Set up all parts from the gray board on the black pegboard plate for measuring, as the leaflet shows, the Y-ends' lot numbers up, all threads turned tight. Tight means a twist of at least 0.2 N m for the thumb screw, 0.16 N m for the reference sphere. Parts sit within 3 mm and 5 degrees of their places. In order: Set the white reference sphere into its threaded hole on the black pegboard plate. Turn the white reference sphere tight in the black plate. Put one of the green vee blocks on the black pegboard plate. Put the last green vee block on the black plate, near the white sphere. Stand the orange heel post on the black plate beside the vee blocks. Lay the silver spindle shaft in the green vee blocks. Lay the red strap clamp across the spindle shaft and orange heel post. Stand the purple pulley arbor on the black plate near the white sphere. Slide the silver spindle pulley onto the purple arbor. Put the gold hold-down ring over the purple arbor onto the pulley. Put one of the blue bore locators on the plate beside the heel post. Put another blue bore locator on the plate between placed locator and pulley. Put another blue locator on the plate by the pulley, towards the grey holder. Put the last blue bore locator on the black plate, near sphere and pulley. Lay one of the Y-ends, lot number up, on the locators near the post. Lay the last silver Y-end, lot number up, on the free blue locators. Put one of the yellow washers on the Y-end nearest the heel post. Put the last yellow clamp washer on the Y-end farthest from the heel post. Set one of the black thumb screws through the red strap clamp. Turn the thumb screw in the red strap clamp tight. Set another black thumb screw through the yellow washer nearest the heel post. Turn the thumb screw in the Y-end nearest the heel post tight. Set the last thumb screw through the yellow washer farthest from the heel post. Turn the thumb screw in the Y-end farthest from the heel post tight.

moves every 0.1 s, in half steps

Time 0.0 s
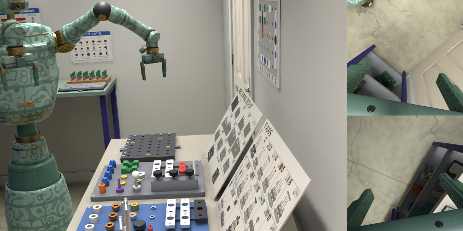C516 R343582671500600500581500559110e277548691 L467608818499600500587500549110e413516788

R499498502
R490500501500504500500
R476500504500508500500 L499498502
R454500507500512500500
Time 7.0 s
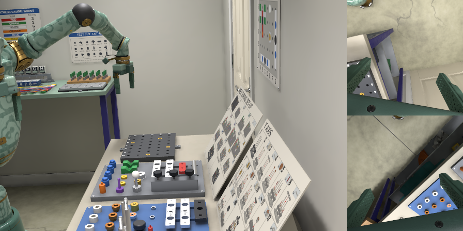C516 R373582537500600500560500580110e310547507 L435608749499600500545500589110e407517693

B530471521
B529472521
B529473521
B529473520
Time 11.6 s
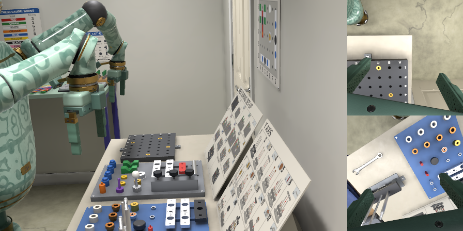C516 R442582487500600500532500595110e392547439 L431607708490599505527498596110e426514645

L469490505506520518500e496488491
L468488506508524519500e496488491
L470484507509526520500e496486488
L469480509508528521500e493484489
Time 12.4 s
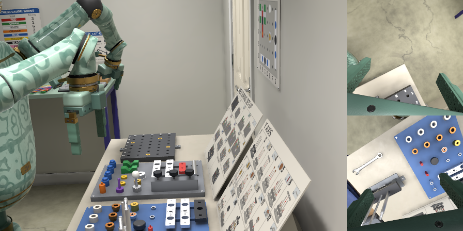C516 R442582487500600500532500595110e392547439 L418599713467590528569503573110e423508640

L481468519511546525500e489480484
L488466521510550527500e488478481
L497464521510554527500e488478481
L505462522508556526500e487478483
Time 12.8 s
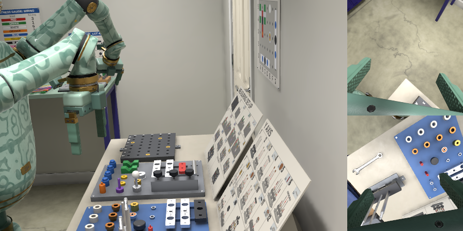C516 R442582487500600500532500595110e392547439 L416592718465581547590514542110e420503637

L512462519508560526500e485478482
L520464517507564527500e484476481
L529466510505566526500e482476480
L537468504505570526500e480476479
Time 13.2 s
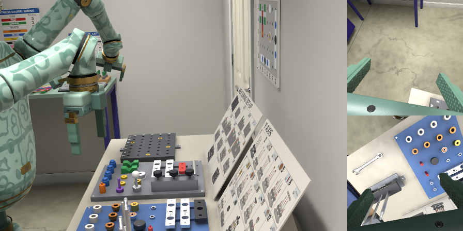C516 R442582487500600500532500595110e392547439 L422584720478573565595531498110e416498633

L545470495502574527500e477474477
L551476484501576529500e476476478
L555482475500580528500e476476478
L555490463497584528500e477478477
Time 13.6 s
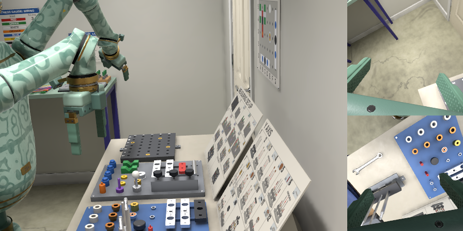C516 R442582487500600500532500595110e392547439 L433580716503570571570549448110e411493629

L553498450495590532500e482482475
L537514446491588534500e493492477
L512530456485572533500e513508482
L488536486483548525500e538530488
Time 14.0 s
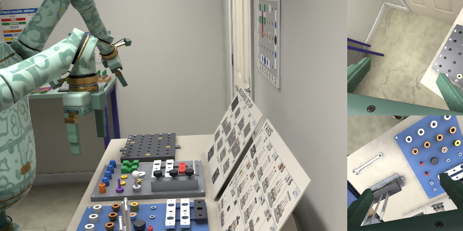C516 R442582487500600500532500595110e392547439 L439584706523579557517554418110e410491624

L470532515484524518500e557550495
L464518541489508510500e568568499
L466500557495502504500e573584502
L473482561503504502500e572598504
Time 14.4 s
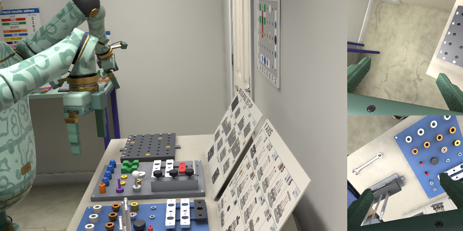C516 R442582487500600500532500595110e392547439 L431587715521584550508549413110e424505623

L485466556509510505500e564602501
L497456545511516509500e556610504
L509450531511522513500e548618506
Re500500500 L523448516512530519500e538624507
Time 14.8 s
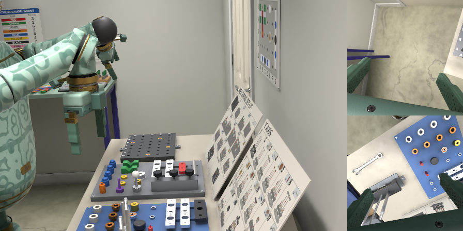C516 R442582487500600500532500595110e392547439 L431578724521582553496555416110e436528624

L533454499511538528500e527624505
L540464480510544538500e516628508
L544480461507546546500e505632508
L547494445505548557500e493632508
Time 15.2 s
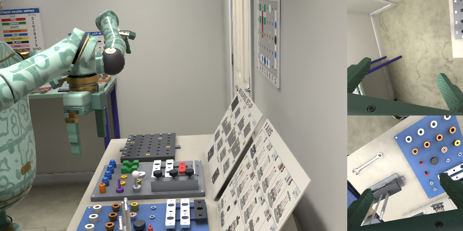C516 R442582487500600500532500595110e392547439 L440570719512584553452552429110e440555626

L554508430507556565500e482630503
L570518414513568568500e472628497
L597526393519588565500e463622485
L621534370521604555500e458606472
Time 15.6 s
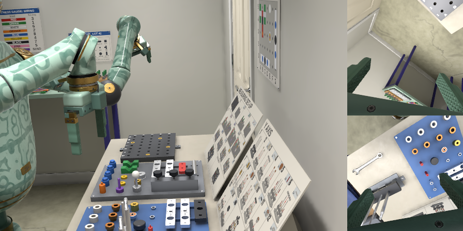C516 R442582487500600500532500595110e392547439 L454573702501581559410526466110e434582625

L631540345516616543500e457586463
L628546323513622533500e458572458
L615550301512626526500e457562455
L596552287511626521500e455556462
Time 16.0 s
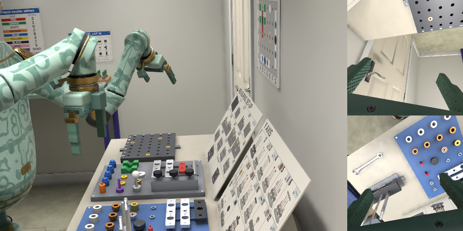C516 R442582487500600500532500595110e392547439 L482584660536577553420496560110e425599616

L570550283507622516500e457548474
L546548296502612508500e462542498
L527540334494592499500e469536535
L517524398482564491500e483520583
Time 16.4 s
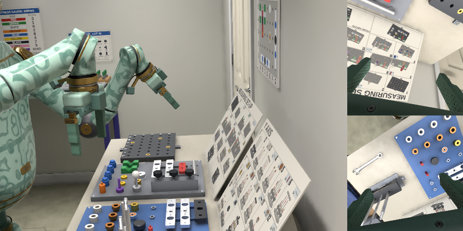C516 R442582487500600500532500595110e392547439 L491595622559579518481492598110e416608617

L512504468469532489500e492500619
L509486520464506490500e494480634
L505474543465494493500e491466635
L498468546464490497500e487456630
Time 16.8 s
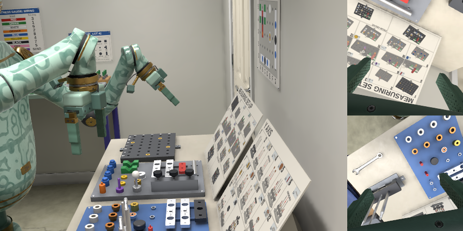C516 R442582487500600500532500595110e392547439 L493593625564577498486514598110e414606643

L489466542463488499500e480446626
L480462533463488503500e474436617
L473462502459494510500e477424605
L466468447458504519500e493420578
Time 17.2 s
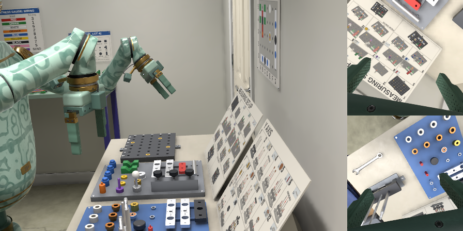C516 R442582487500600500532500595110e392547439 L488588628559578481478538590110e410593667

L466484393466516522500e516432535
L469494362477526519500e536448498
L467498357484532516500e545462476
L461500362489532514500e548466466
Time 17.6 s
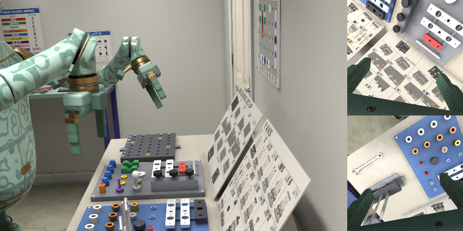C516 R442582487500600500532500595110e392547439 L481589600541582461488548587110e415582669

L456502371494532513500e548464463
L454504383500530512500e546460462
L450504397503528511500e541458464
L449506411504524512500e537456466
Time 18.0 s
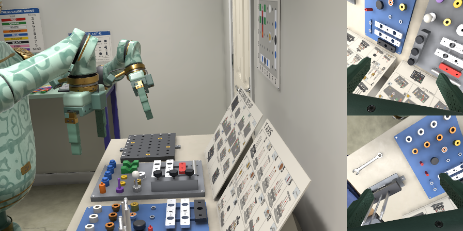C516 R442582487500600500532500595110e392547439 L471592578524587456501545589110e425575661

L449510425505522510500e534454467
L453514439508518510500e530452469
L455516450510516511500e526452469
L457518463513514510500e522452471
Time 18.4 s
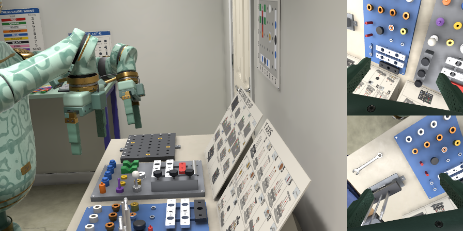C516 R442582487500600500532500595110e392547439 L461597565511591461509539592110e431565654

L462520475514510508500e518452474
L465522484515508509500e515454474
L472522492516506508500e513456475
L476524497515504507500e510456480
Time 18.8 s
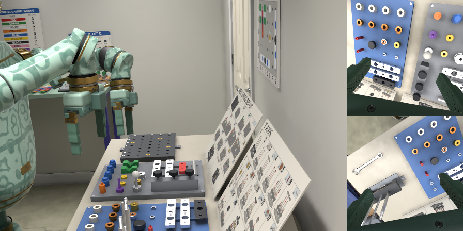C516 R442582487500600500532500595110e392547439 L454602562504596471512528595110e435555649

L479524504516502505500e508458479
L483520509516500505500e506460478
L488518512514498504500e504464481
L491516515514498504500e502462485
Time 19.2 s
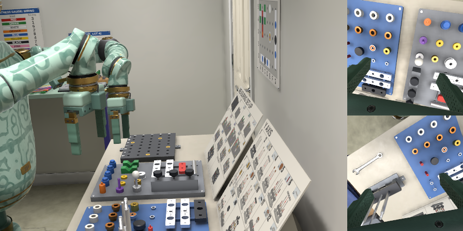C516 R442582487500600500532500595110e392547439 L451607564501598482511518598110e436547645

L494516517514498504500e501466487
L496512519513496501500e500470488
L498512520512496500500e499470490
L500508519511496502500e498472492
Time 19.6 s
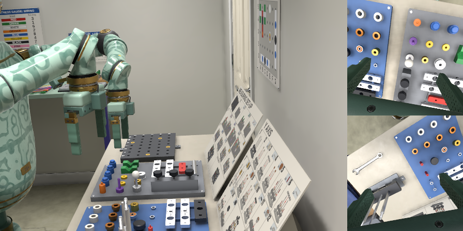C516 R442582487500600500532500595110e392547439 L450610568500600491508509599110e436540642

L500506519511496502500e499476490
L501504517510496499500e497478493
L500506516507496500500e498484496
L502504513504496500500e498486496
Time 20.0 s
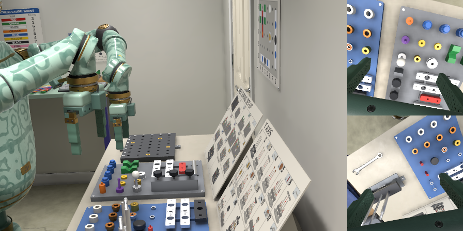C516 R442582487500600500532500595110e392547439 L451611571500600497505503600110e435536641

L501504510504498500500e499488495
L500502507504498500500e499488495
L499500506503498499500
L498500503
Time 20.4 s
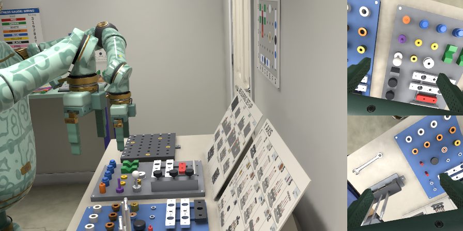C516 R442582487500600500532500595110e392547439 L451612573500600500504500600110e435534640

hold
hold
L500498500
R500504500e498492499
R500510500e497488498
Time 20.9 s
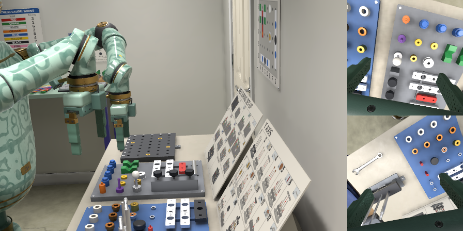C516 R442582487500600500532500595110e391546439 L451612573500600500504500600110e435534640

R500516500e496494495 Le501506503
R500522500e498502496 L500496500e500506500
R498528499e498510496 Le500510504
R498530499e499514495 L500496500e500512504
